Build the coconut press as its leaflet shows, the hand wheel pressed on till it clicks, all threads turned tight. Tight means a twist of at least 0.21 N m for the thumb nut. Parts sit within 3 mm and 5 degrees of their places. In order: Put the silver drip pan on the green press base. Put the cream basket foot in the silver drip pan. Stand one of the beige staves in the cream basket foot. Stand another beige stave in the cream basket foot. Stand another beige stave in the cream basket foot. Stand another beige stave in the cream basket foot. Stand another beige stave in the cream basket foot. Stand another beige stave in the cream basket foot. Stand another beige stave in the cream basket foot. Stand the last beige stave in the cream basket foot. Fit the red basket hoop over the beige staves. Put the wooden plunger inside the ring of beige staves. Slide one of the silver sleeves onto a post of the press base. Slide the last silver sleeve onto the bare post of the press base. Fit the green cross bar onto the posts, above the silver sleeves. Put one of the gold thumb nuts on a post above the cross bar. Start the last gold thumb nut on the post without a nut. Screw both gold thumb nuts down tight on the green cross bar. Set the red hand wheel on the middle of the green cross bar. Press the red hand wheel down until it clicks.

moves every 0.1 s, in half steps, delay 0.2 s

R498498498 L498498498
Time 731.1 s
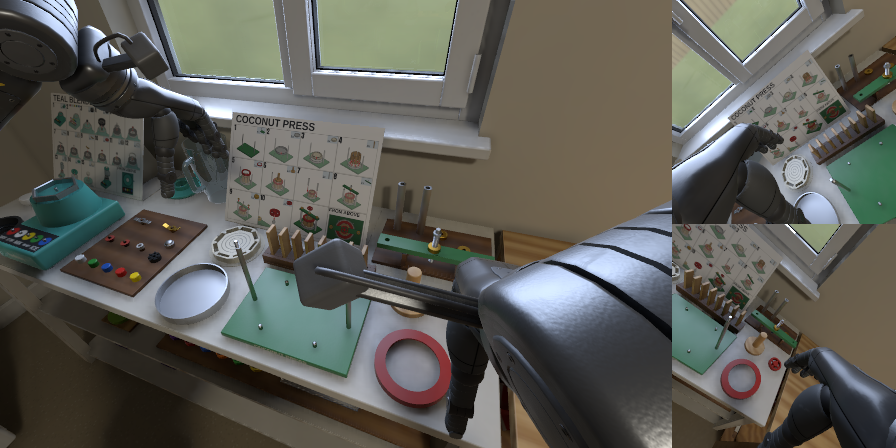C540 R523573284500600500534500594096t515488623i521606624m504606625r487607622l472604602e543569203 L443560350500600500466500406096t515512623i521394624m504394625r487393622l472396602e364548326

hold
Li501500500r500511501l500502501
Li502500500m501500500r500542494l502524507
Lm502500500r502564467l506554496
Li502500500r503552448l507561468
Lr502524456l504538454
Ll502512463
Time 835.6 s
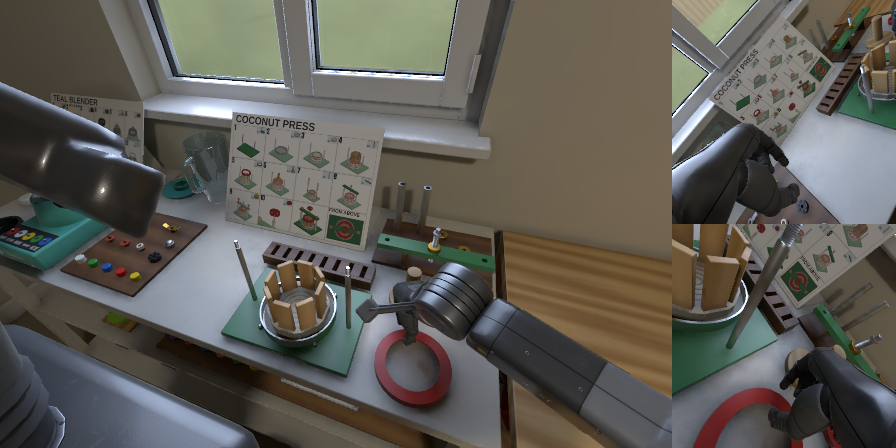C540 R524635327501600491491509599013t515527624i515568626m506543574r490540566l479539560e577584246 L393588366500600500429500429014t515474624i515433626m507457574r490460566l478461559e316575315

Rt499504500i500494500
Rt500504500i501494500
Rt500505500i500499500
Rt501509497i502490496m500500499r500500499l500500499
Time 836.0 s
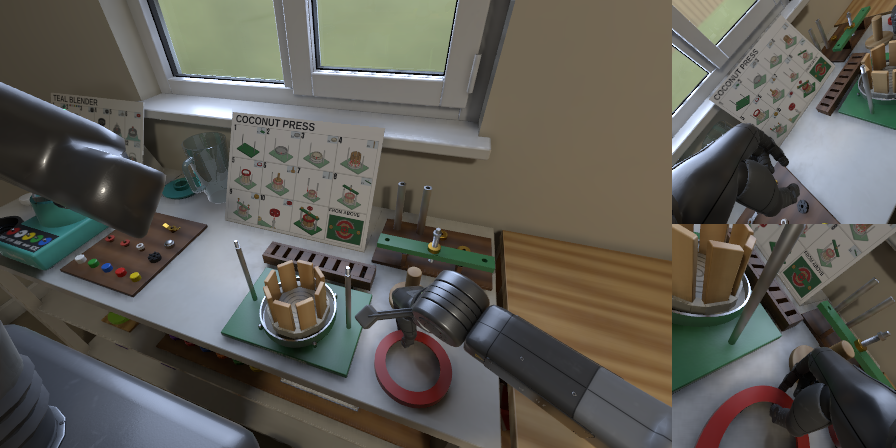C540 R524637327501600491491509599006t515531625i515562626m506543574r490540566l479539560e576585246 L393588366500600500429500429014t515474624i515433626m507457574r490460566l478461559e316575315

Rt502519493i503480492m500500497r500500497l500500497
Rt503527488i505471487l501500497
Ri505473488m500500497r500500497
R500486498t503527489m500500497r500500497l501501498
R500462498m500500497l501501498
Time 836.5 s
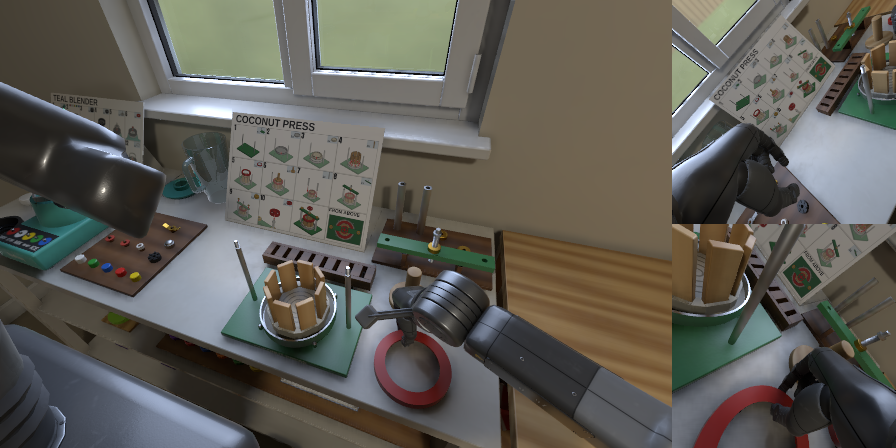C540 R524638327501600491491509599004t515532624i516560625m506544571r490540563l479539557e577585246 L393588366500600500429500429014t515474624i515433626m507457574r490460566l478461559e316575315

R500426498m500500497r500500497l500500498
R498390498m500500497r500500497l500500498
R498364500
R496354501m500500497r500501497l500501498e496448527
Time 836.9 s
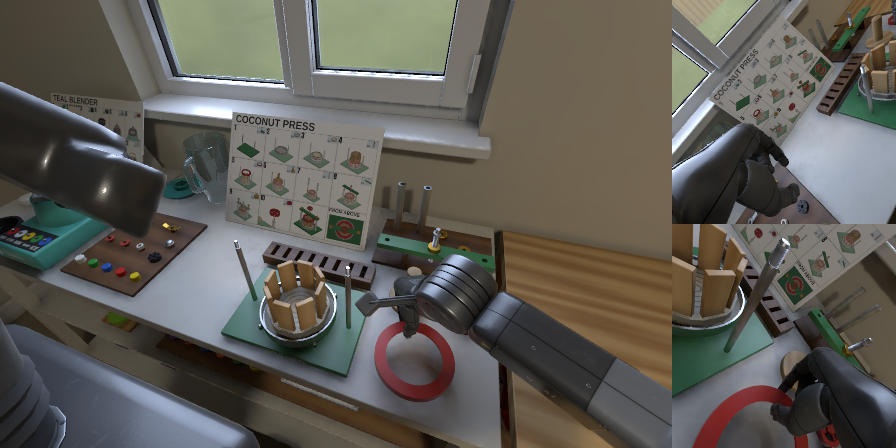C540 R524624327501600492491508599004t515532624i516560625m506544568r490540560l479540554e577581246 L393588366500600500429500429014t515474624i515433626m507457574r490460566l478461559e316575315

R494358503
R488366504498500500500m500500497l500501498
R481392507
R470430515m500501498r499501499l500501499
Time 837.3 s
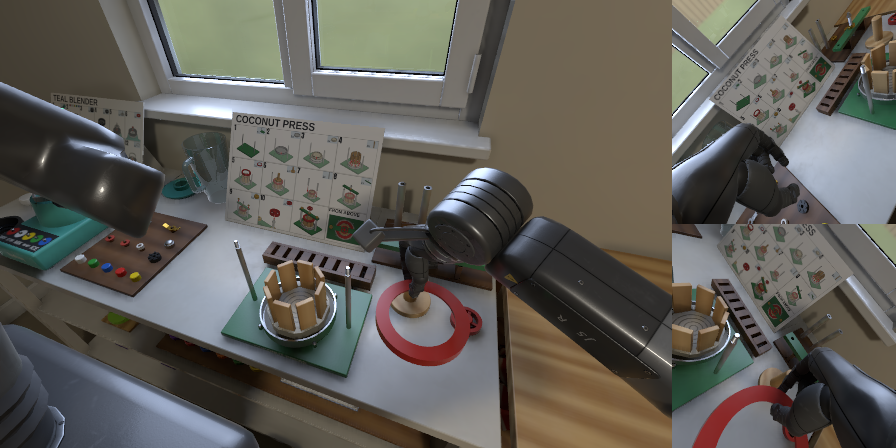C540 R522595328501600492491508599004t515532624i516560625m506544564r490541557l478541552e575571253 L393588366500600500429500429014t515474624i515433626m507457574r490460566l478461559e316575315

R450468528
R417488543500502500500e467464588
R391496557500504500500t504528488r500502499e452458608
R376498563e433460621
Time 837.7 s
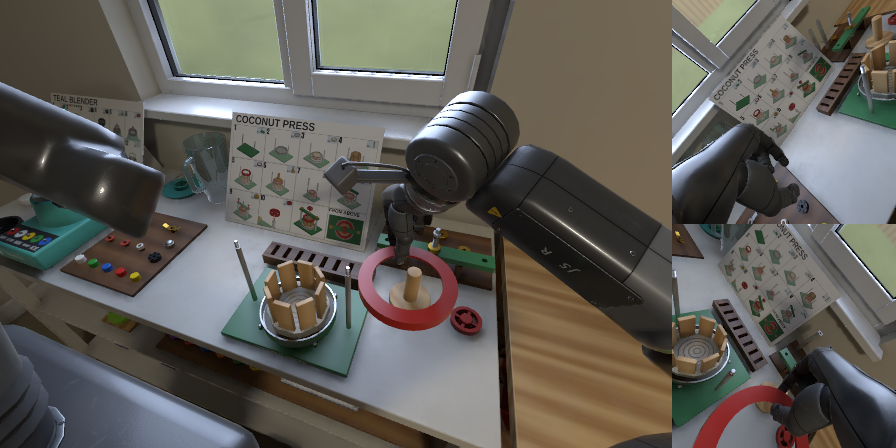C540 R512585334501600491492509599005t515532624i516560625m506545563r490541556l478542551e571563267 L393588366500600500429500429014t515474624i515433626m507457574r490460566l478461559e316575315

R374500565500504500500e423468619
R378498563e411468608
R393502555e418478587
R421508540502502502500e436488560
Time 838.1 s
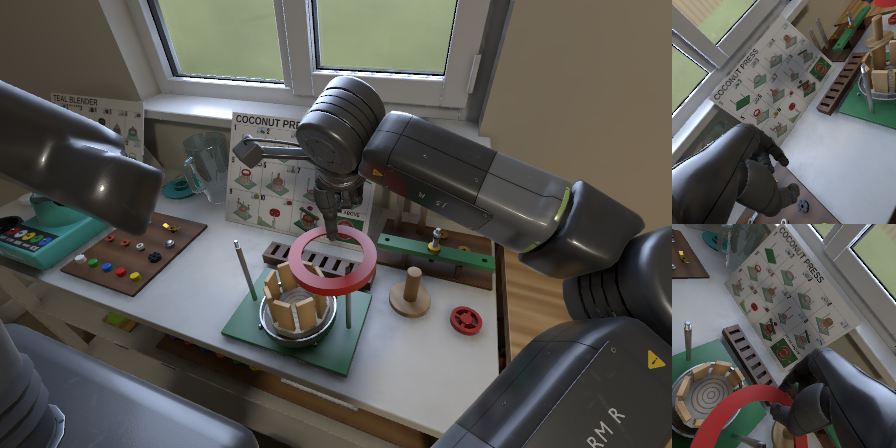C540 R485586348501600490494510599005t516533624i516560625m506545563r490543556l478542551e555556292 L393588367500600500429500429014t515474624i515433626m507457574r490460566l478461559e316575315

R449534526
R474574514
R489596506
R498584500
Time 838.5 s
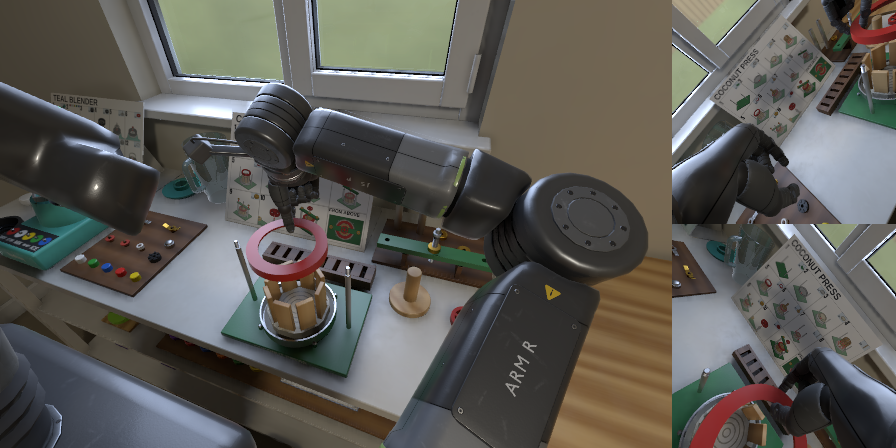C540 R473594354501600491495509599005t516533624i516560625m506545563r490543556l478542551e546557302 L393588366500600500429500429014t515474624i515433626m507457574r490460566l478461559e316575315

R500556498
R501524496
hold
R502496498
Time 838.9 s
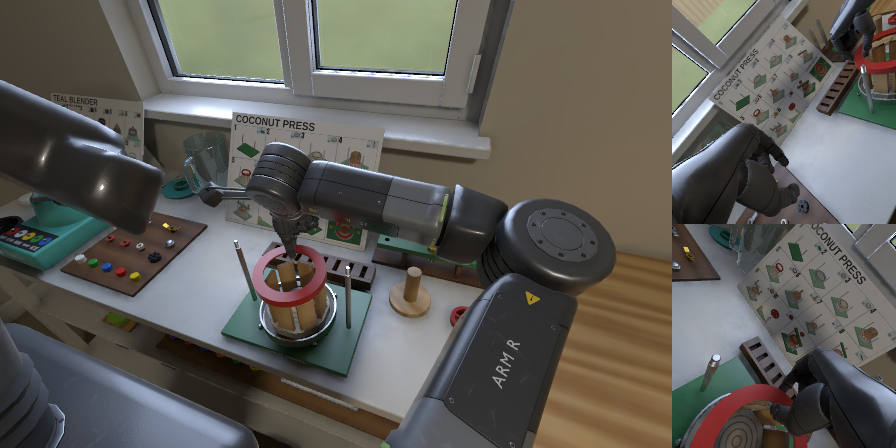C540 R472607355501600491495509599005t516533624i516560625m506545563r490543556l478542551e547564303 L393588366500600500429500429014t515474624i515433626m507457574r490460566l478461559e316575314

hold
hold
hold
hold
R504498497
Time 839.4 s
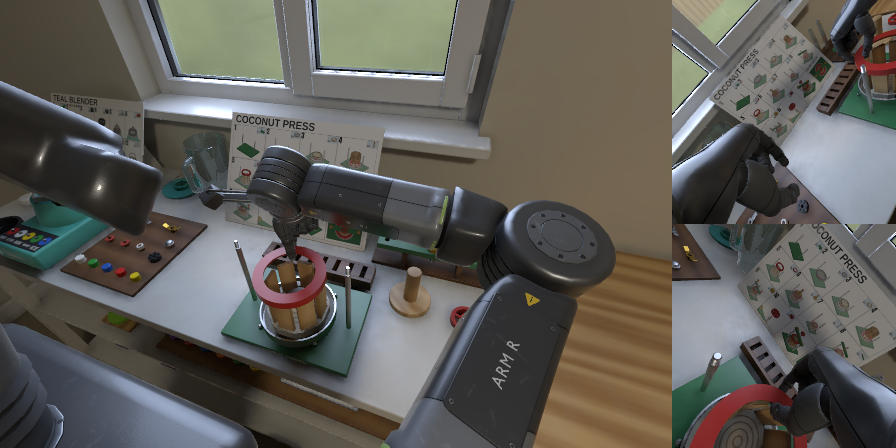C540 R472607355501600491495509599005t516533624i516560625m506545563r490543556l478542551e547564303 L393588366500600500429500429014t515474624i515433626m507457574r490460566l478461559e316575314

hold
hold
hold
R502496498498500500500
R506498497496500503500t502527488
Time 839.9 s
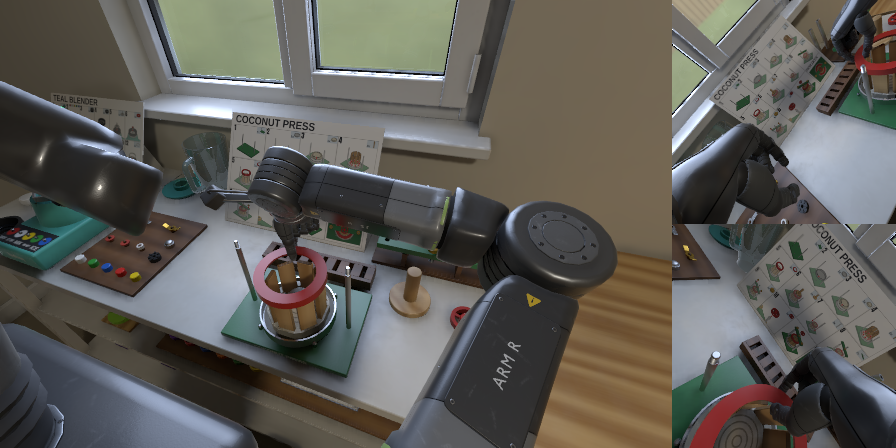C540 R473607355501600491495509599005t516533624i516560625m506545563r490543556l478542551e547564303 L393588366500600500429500429014t515474624i515433626m507457574r490460566l478461559e316575314

R508500497496500503500
hold
R502502498
R502506498
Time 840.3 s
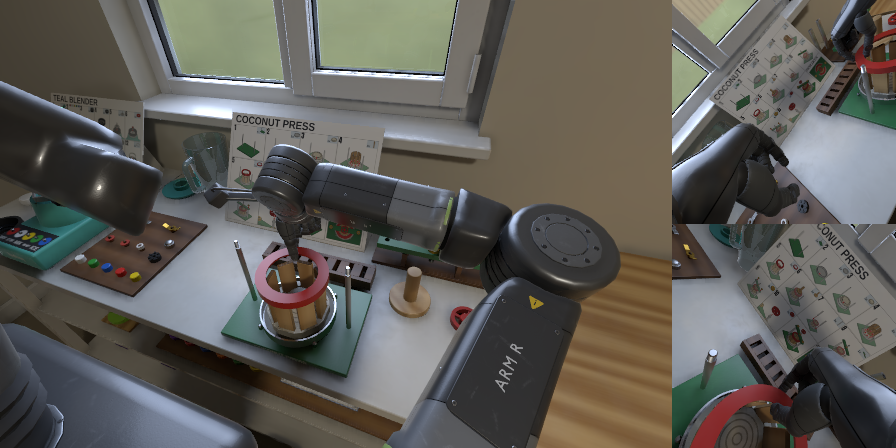C540 R473608355499599489495511599005t516533624i516560625m506545563r490543556l478542551e548565303 L393588366500600500429500429014t515474624i515433626m507457574r490460566l478461559e316575314

R502508498
R502508498
R500510498
R500510498
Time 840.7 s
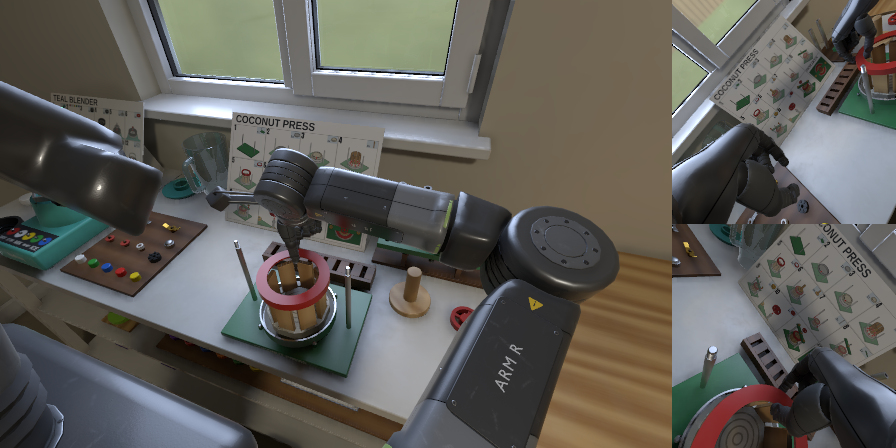C540 R473610355500599489495510599005t516533624i516560625m506545563r490543556l478542551e548566303 L393588366500600500429500429014t515474624i515433626m507457574r490460566l478461559e316575314

R501508496
R501508496
R502508498
hold
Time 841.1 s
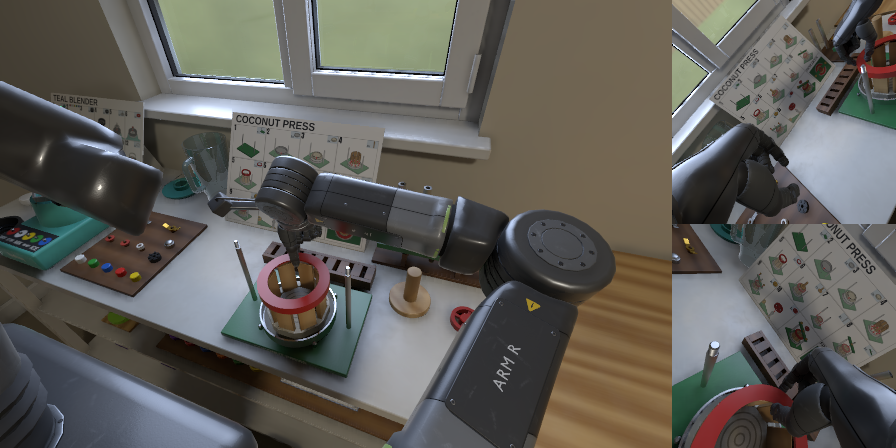C540 R473612354500599489495511599005t516533624i516560625m506545563r490543556l478542551e548567303 L393588366500600500429500429014t515474624i515433626m507457574r490460566l478461559e316575314

hold
Rt502524491i504478491
R502496498t501510497i502490497
Rt500499500i500501500
R502492498t500499500
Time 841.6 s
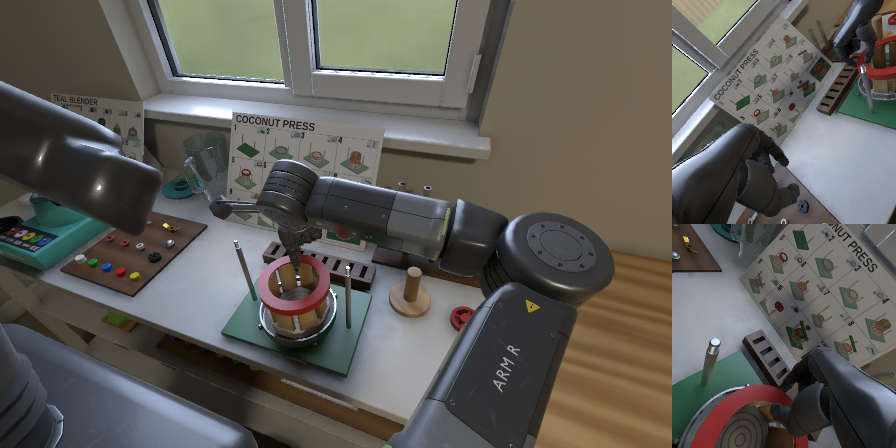C540 R473613355500599489495511599005t516532624i516560625m506545563r490543556l478542551e548567303 L393588366500600500429500429014t515474624i515433626m507457574r490460566l478461559e316575314

R502476498t500499500i500502500
R508458497500502500500t500499500i500502500
R534452495502504500500t500496500i500504500m500500501
R567458490504508499500t500490500i500510500m500500502r500499502l500500503
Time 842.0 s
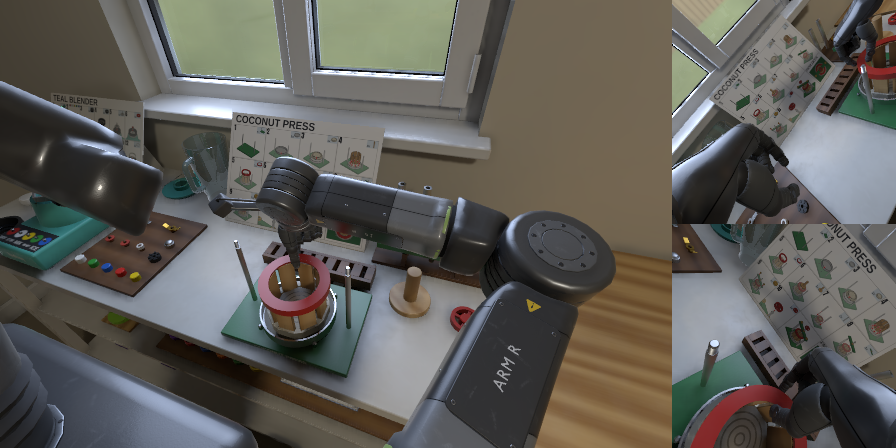C540 R474610355499599489495511599009t516530624i516563625m506545563r490543556l478542551e548565302 L393588367500600500429500429014t515474624i515433626m507457574r490460566l478461559e316575314

R599474485506510501500t499487500i499513500m500499507r500498506l501498505
R617488484508512501500m500500506r500498504l501497505
R625496485508514499500m500500506r500497504l501498504
R625498483508514497500t500498500m500500505r500499505l500500503e559512408
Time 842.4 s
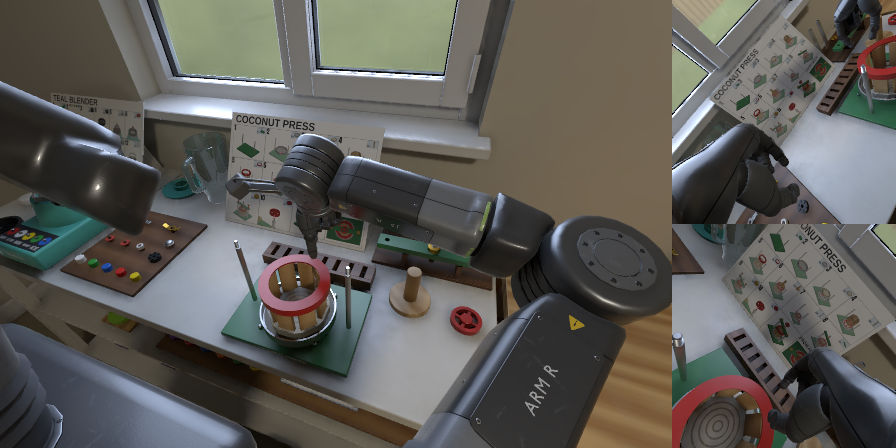C540 R489603353499600493501507600024t515520624i515574625m506544567r490541560l478541555e560565289 L393588366500600500429500429014t515474624i515433626m507457574r490460566l478461559e316575315

R623500483508514497500m500499505l500500502
R623502483508514499500l500500502
R609522486506512499500
R587540487506508499500r500500501
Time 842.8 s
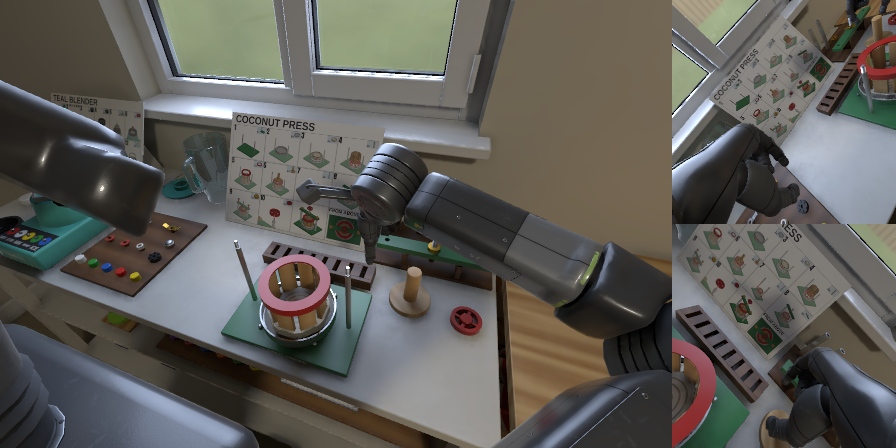C540 R515603350500600499511501599029t515516624i515577625m506544574r490540565l478539558e571569270 L393588366500600500429500429014t515474624i515433626m507457574r490460566l478461559e316575314

R551550492504506497500
R523548494
R504528497
hold
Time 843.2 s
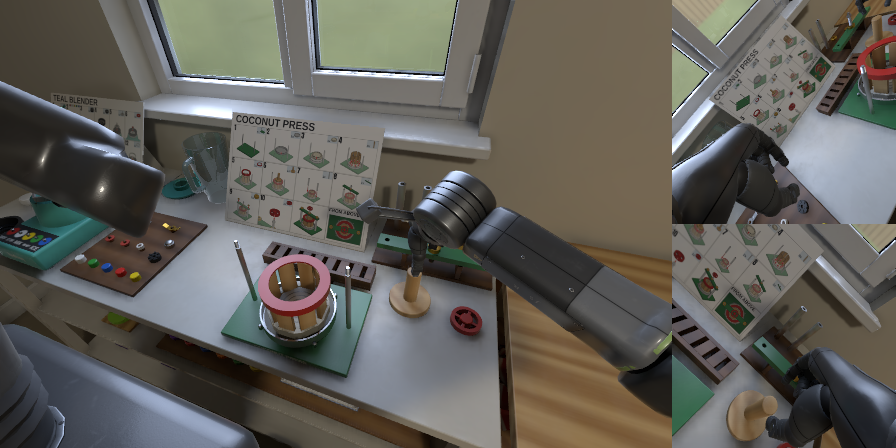C540 R531611348500600502517498599029t515516624i515577625m506543574r490540566l478539559e574575260 L393588366500600500429500429014t515474624i515433626m507457574r490460566l478461559e316575314

hold
hold
R500510500t500505500i500495500
R500522500502498502500
R500528500t500505500i500495500
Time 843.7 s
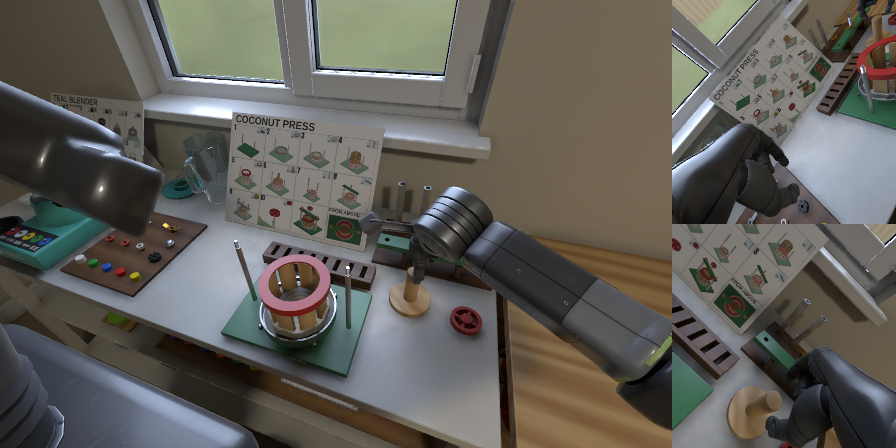C540 R531614348501600502517498599029t515516624i515577625m506543574r490540566l478539559e575576260 L393588366500600500429500429014t515474624i515433626m507457574r490460566l478461559e316575314

R500524498t500504500i500495500
R500516498t500504500i500495500
Rt500504500i500495500
R500498498t500504500i500495500
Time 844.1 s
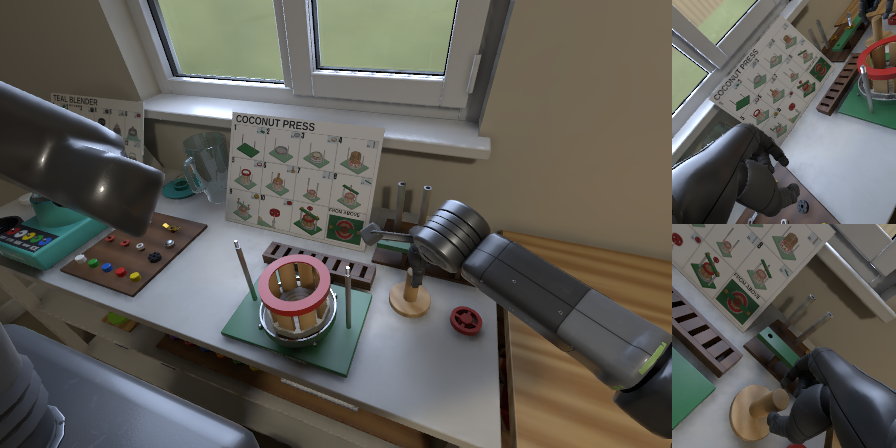C540 R531620349500600503516497599019t515523624i515570625m506543574r490540566l478539559e575578259 L393588366500600500429500429014t515474624i515433626m507457574r490460566l478461559e316575314

Rt500504500i500494500
Rt500499500i500494500
Rt500503499i500496499
Rt501512497i502489496m500500498r500501498l501500499
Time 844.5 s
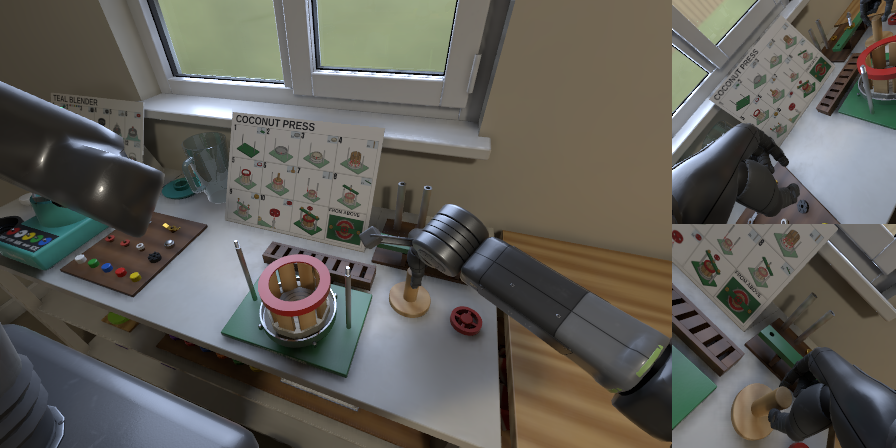C540 R531620349500600503516497599014t515525625i515566626m506543574r490540566l478539559e575578259 L393588366500600500429500429014t515474624i515433626m507457574r490460566l478461559e316575314

R500494498t502521494i503483494m500500497r500500497l501500497
R500474498t502523493i503481493
R500448498i503481493m500500497r500500497
R500412498m500500497r500500497l500500498e497464507
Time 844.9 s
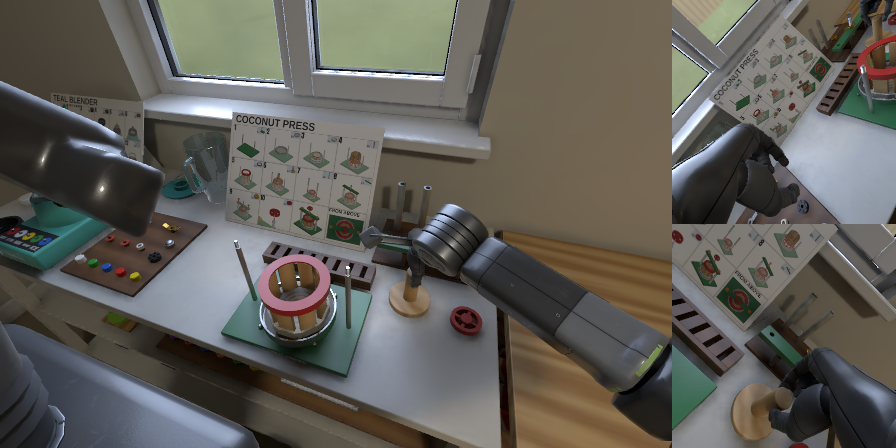C540 R531620349500600503516497599012t515526624i515563625m506544572r490540564l479539557e575578260 L393588366500600500429500429014t515474624i515433626m507457574r490460566l478461559e316575314

R497384496m500500497l501500498e494450511
R491366497m500500497r500500497l501501498e489444520
R485366496m500500497l500501498e484442527
R477368495
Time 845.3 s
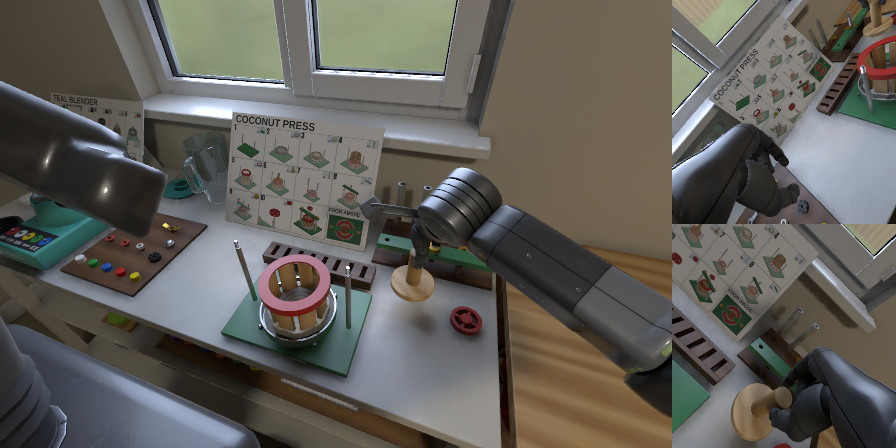C540 R530600348500600503516497599012t515527624i515563625m507544569r490540561l479539555e573569262 L393588366500600500429500429014t515474624i515433626m507457574r490460566l478461559e316575314

R467374493500498498500m500500497r500501498l500500498
R450404489
R431436488500498500500
R407468486500496500500m500501498r499501498l500501499
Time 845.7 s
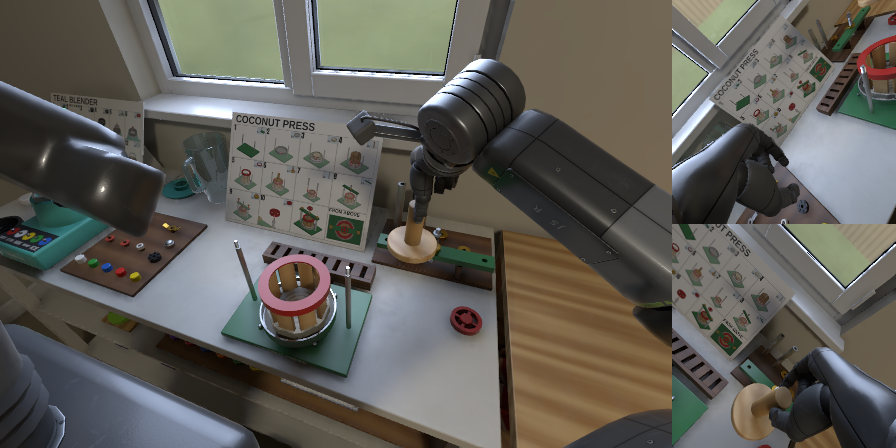C540 R525574348500600503515497599012t515527624i515563625m507544565r490540558l479540553e569557269 L393588366500600500429500429014t515474624i515433626m507457574r490460566l478461559e316575315

R382486483500494500500
R372498481500494500500e453456554
R369500479500494502500r500502499l500501499
R375510478500494502500
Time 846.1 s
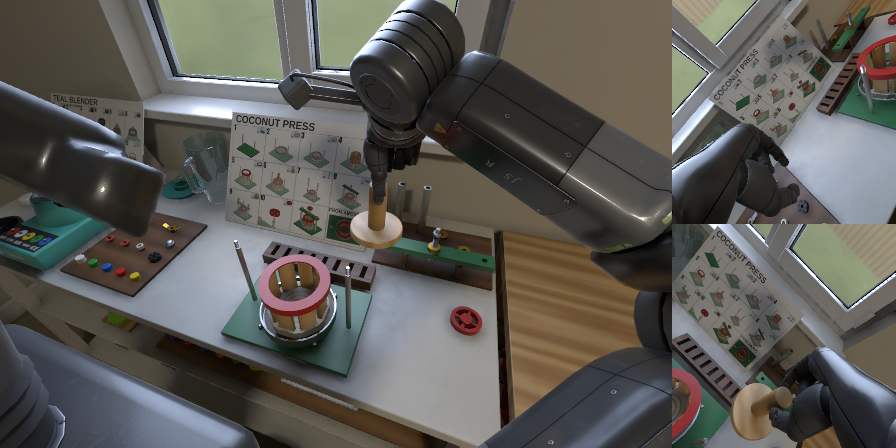C540 R500568344501600503512497599012t515527624i515563625m507545563r490541556l478541551e560548279 L393588366500600500429500429014t515474624i515433626m507457574r490460566l478461559e316575315

R390526482500494500500
R419562486
R450590489
R477588493
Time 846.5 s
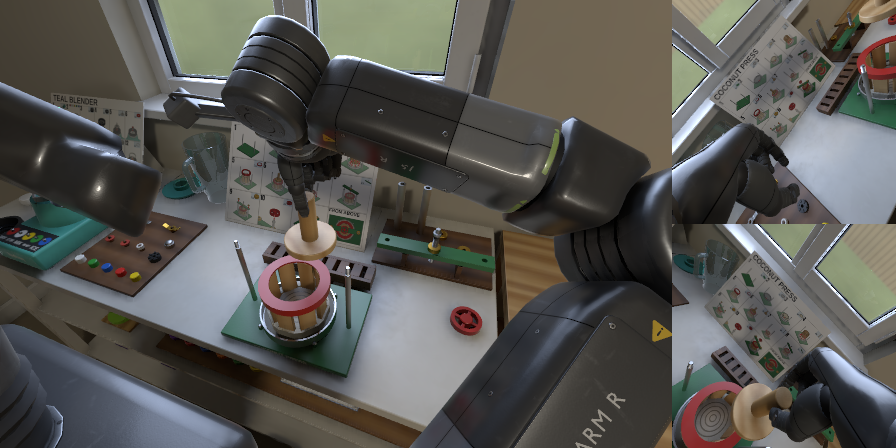C540 R478572341501600503508497600012t515527624i515563625m507545563r490543556l478542551e549543291 L393588366500600500429500429014t515474624i515433626m507457574r490460566l478461559e316575315

R491562497500498502500
R499532496
hold
R502496498
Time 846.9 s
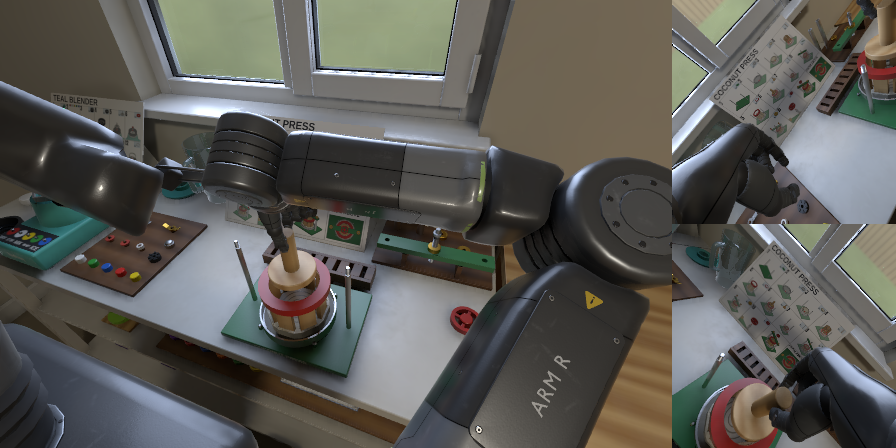C540 R473589341500600503508497600012t515527624i515563625m507545563r490543556l478542551e549549295 L393588367500600500429500429014t515474624i515433626m507457574r490460566l478461559e316575315

hold
hold
hold
R502510498
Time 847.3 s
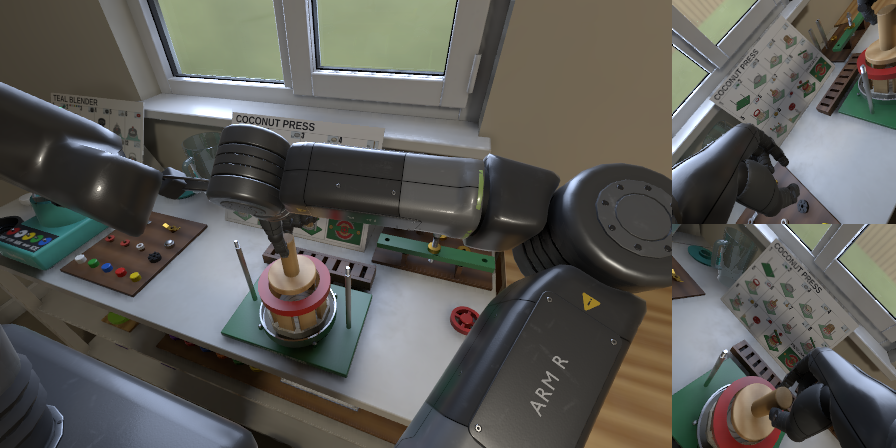C540 R473589341500600503508497600012t515527624i515563625m507545563r490543556l478542551e549549295 L393588366500600500429500429014t515474624i515433626m507457574r490460566l478461559e316575314

R501526496500500502500
R501548496e507522505
R502562498e505524507
R502570498e504532512
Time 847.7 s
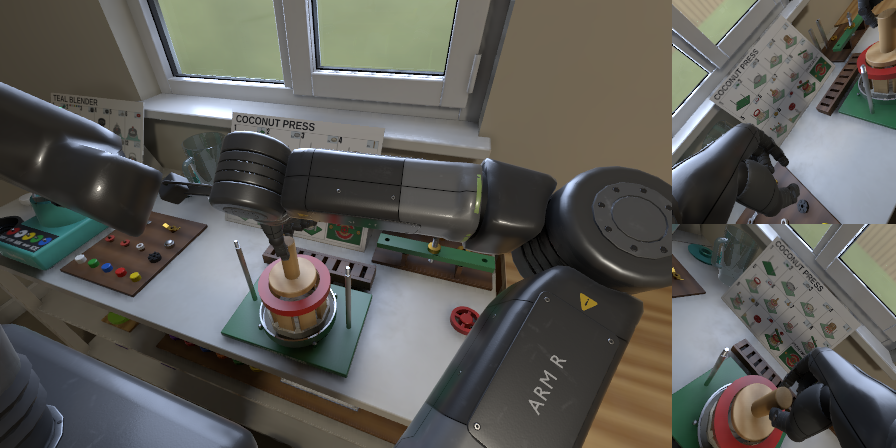C540 R473593340499600503508497600012t515527624i515563625m507545563r490543556l478542551e550552296 L393588366500600500429500429014t515474624i515433626m507457574r490460566l478461559e316575315

R502566498
R501552496
R502536498
R500518498
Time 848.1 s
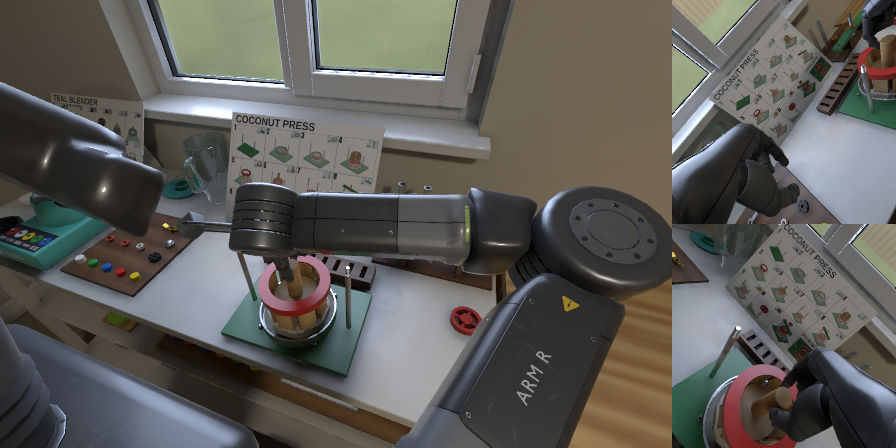C540 R474608341499600503508497600012t515527624i515563625m507545563r490543556l478542551e550559298 L393588366500600500429500429014t515474624i515433626m507457574r490460566l478461559e316575315

hold
hold
Rt503521494
Rt502516496i502485496
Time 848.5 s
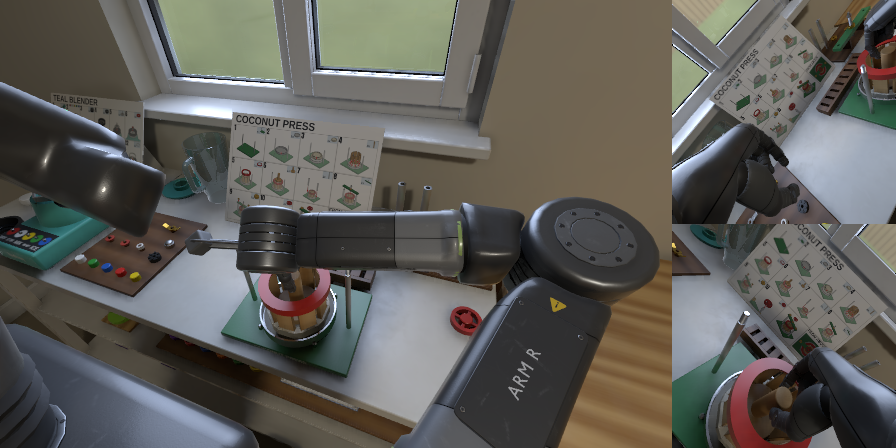C540 R473611341499600503507497600012t515527624i515563625m507545563r490543556l478542551e550560299 L393588366500600500429500429014t515474624i515433626m507457574r490460566l478461559e316575315

R502496498t501506499i501495499
Rt500499500i500501500
R502496498t500499500
R502492498t500498500i500501500
R502470498t500498500i500502500
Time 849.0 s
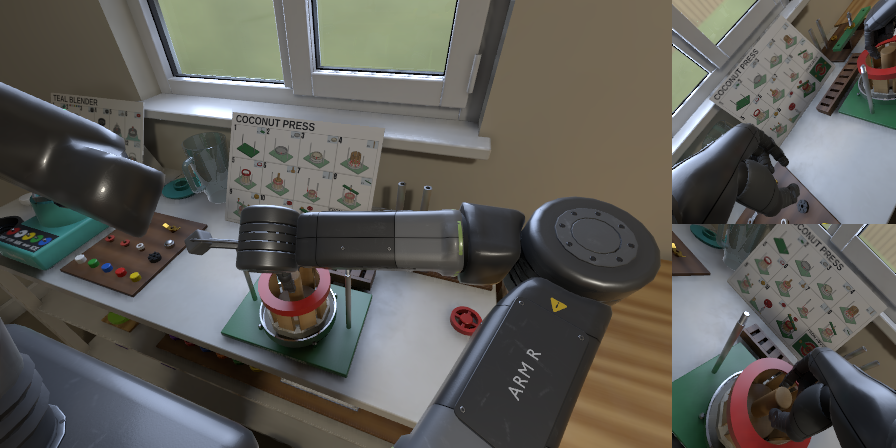C540 R473611340499600503507497600015t515525624i515566625m507545563r490543556l478542551e550560299 L393588366500600500429500429014t515474624i515433626m507457574r490460566l478461559e316575315

R504446499500502500500t500497500i500503500
R520428511500510500500
R539424529500520500500t500499500i500503500m500499504r500498504l500498503
R564448549500532500500m500498507r500499504
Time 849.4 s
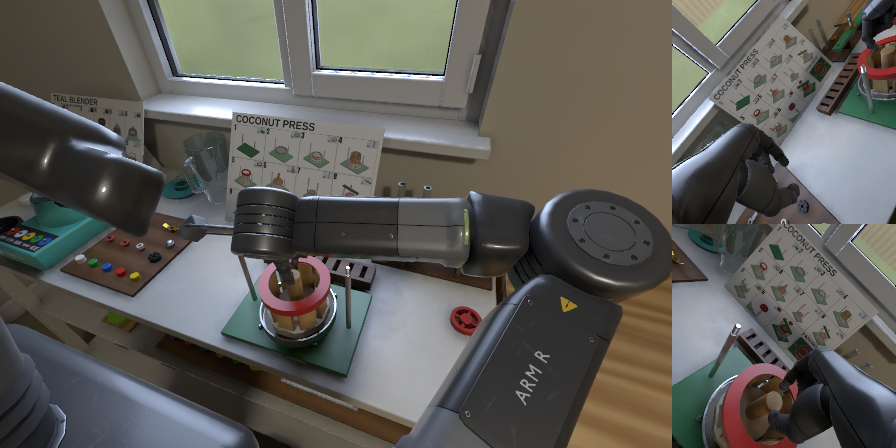C540 R476599343499600503512497599019t515522624i515569625m507545563r490543556l478542551e550555297 L393588366500600500429500429014t515474624i515433626m507457574r490460566l478461559e316575315

R582478562500542500500i500502500m500498508r500498507l501498506
R591496569500546500500m499500506l501500504
R592500571500546500500r500500504l501500502
R592500571500548498500m500500502r500500502l500500502
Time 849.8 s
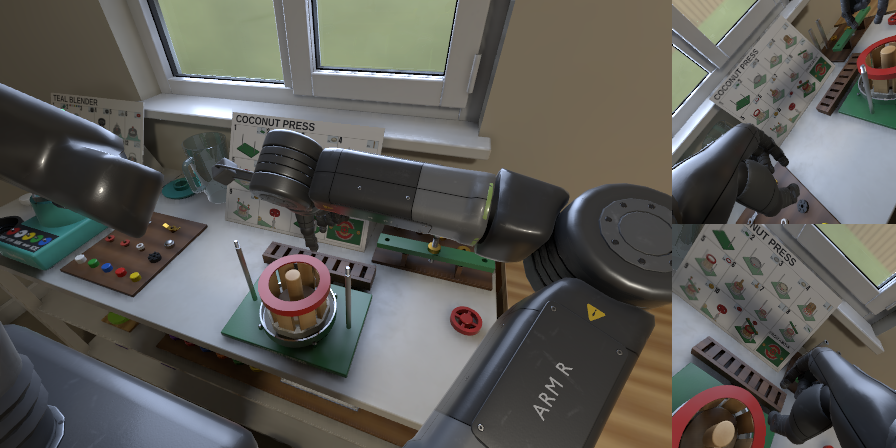C540 R490595354500600502537498593019t515522624i515571625m507543571r490541562l479540556e552554294 L393588366500600500429500429014t515474624i515433626m507457574r490460566l478461559e316575315

R592500571502548498500m500500502r500500502e491500509
R592500571502548498500e484500517
R591500569502546498500m500501501r500500502l500500501e481504521
R592502571502546498500e472506530
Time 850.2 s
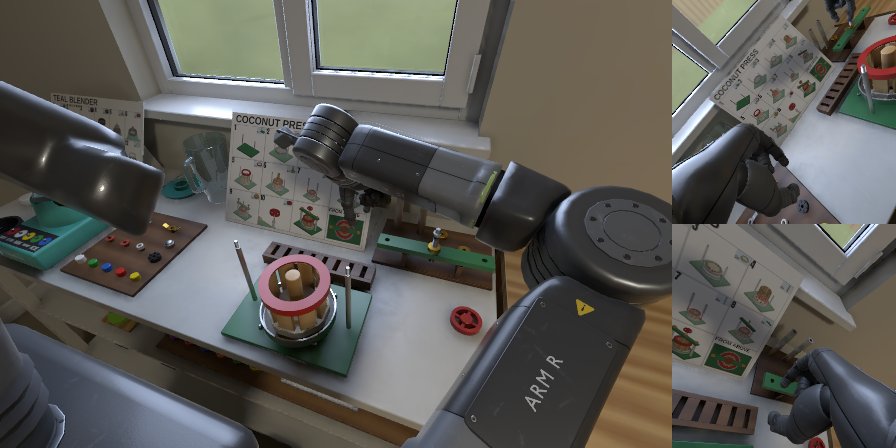C540 R510595370501600502566498575020t515522624i515571625m506543574r490541565l478540558e551554296 L393588366500600501429500429014t515474624i515433626m507457574r490460566l478461559e316575314

R592500573502548500500l501500501
R590500571502548500500
R587500570502546498500
R578500563502540498500r500499500l500499501
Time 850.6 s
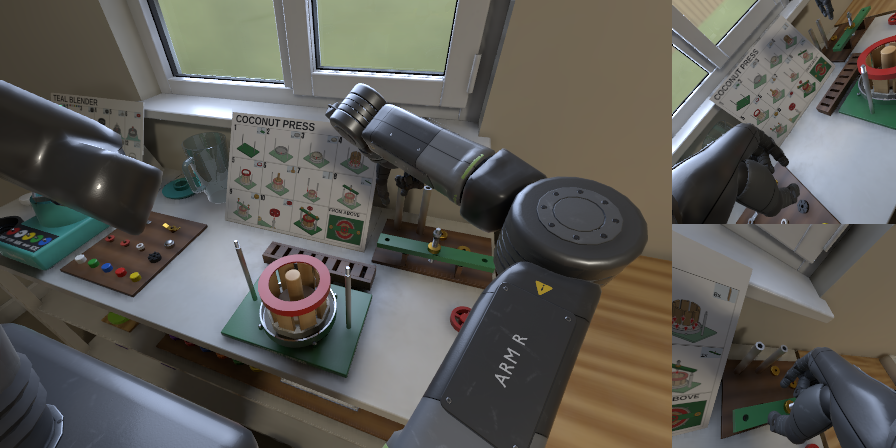C540 R529596385501600501588499548020t515522624i515571625m506544574r490541566l479540559e544556302 L393588366500600500429500429014t515474624i515433626m507457574r490460566l478461559e315575314

R569502554502534498500
R557502544502528498500
R543508532502522498500
R527510520502514498500
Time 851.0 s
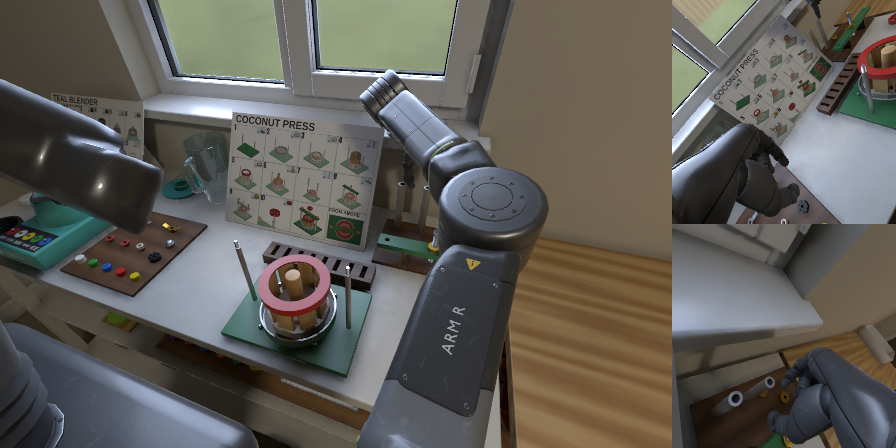C540 R545597398502600500598498521020t515522624i515571625m506544574r490540566l479539560e531559312 L393588366500600500429500429014t515474624i515433626m507457574r490460566l478461559e315575314

R511506508502506498500
hold
hold
R501494496508496501500
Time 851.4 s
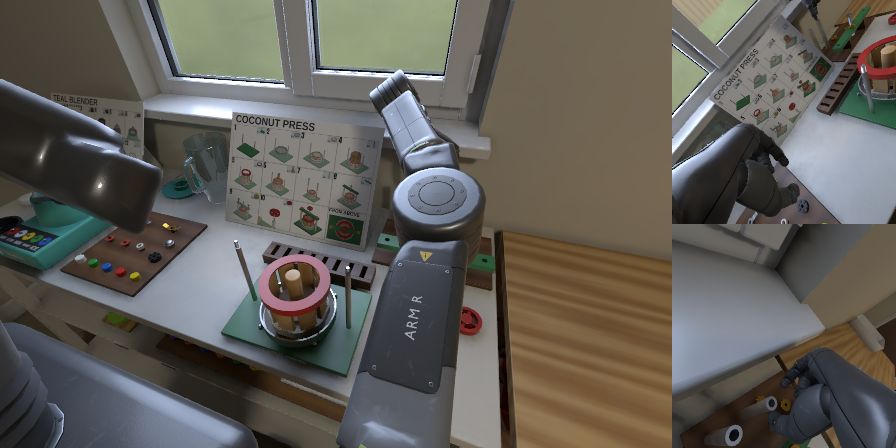C540 R548598400502600500599498517020t515522624i515571625m506544574r490540566l479539560e524561316 L393588366500600500429500429014t515474624i515433626m507457574r490460566l478461559e315575314

R501492494517490504500
R503490491527482506500
R503492491534478509500
R501500492527480508500
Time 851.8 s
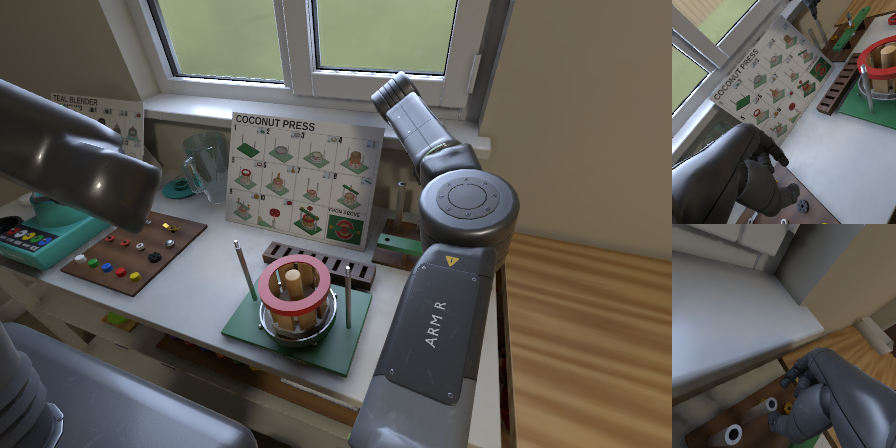C540 R548597400499599515597497525020t515522624i515571625m506544574r490540566l479539560e536560310 L393588366500600500429500429014t515474624i515433626m507457574r490460566l478461559e315575314

R499508494517486508500
hold
hold
hold
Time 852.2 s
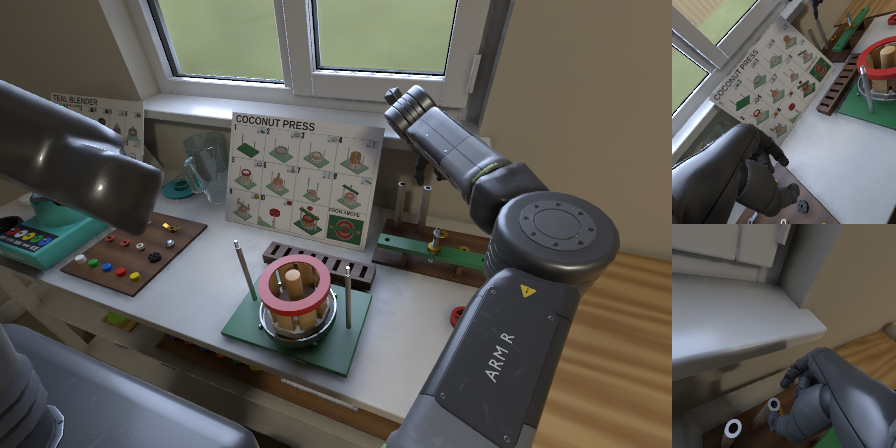C540 R547598400494597525594497533020t515522624i515571625m506544574r490540566l479539560e547561302 L393588366500600500429500429014t515474624i515433626m507457574r490460566l478461559e315575314

hold
R501514496502500500500t501502500i500497500
R503528495t501504500i500495500
R503536495t500504500i500495500
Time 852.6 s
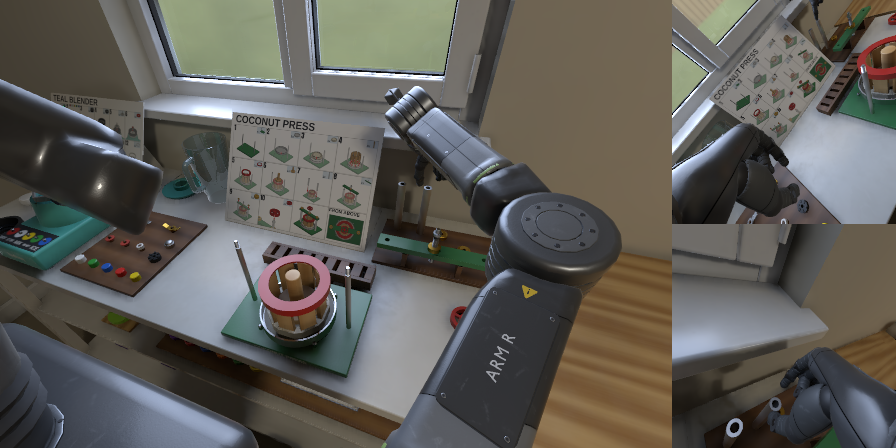C540 R547599400494597525594497533020t515522624i515571625m506544574r490540566l479539560e547562302 L393588366500600500429500429014t515474624i515433626m507457574r490460566l478461559e315575314

R502528498t500504500i500494500
R500516498t500503500i500494500
R500506498t500503500i500494500
Rt500504500i501494500
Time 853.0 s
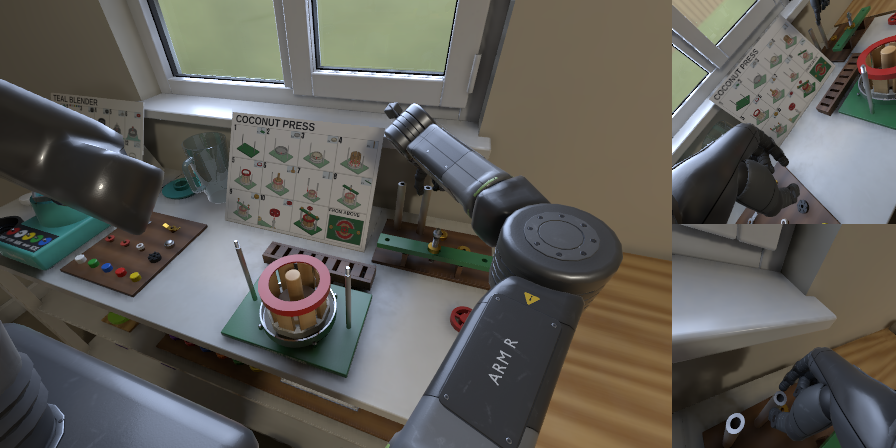C540 R547605400494596526594497533011t515528624i515563626m506544574r490540566l479539560e548564302 L393588366500600500429500429014t515474624i515433626m507457574r490460566l478461559e315575314

Rt500504500i501494500
Rt499500500i500498499
Rt500506498i501492497m500500499r500500499l500501499
Rt501513496i502487495m500500497r500500497l501500497
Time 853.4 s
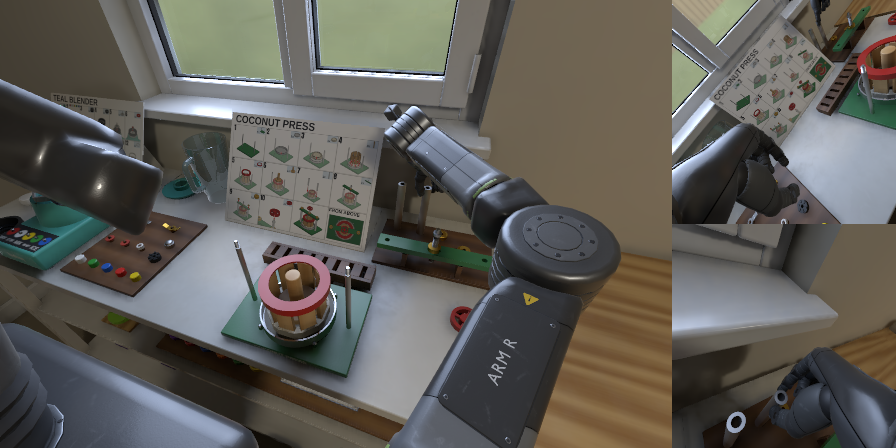C540 R547605400494596526594497533008t515529625i516560626m506544574r490540566l479539560e548565302 L393588366500600500429500429014t515474624i515433626m507457574r490460566l478461559e315575314

R502494498t502518494i503484494
R501472496m500500497r500500497l501500497
R499442496m500500497r500500497l501500497
R495402495i502484494m500500497r500500497
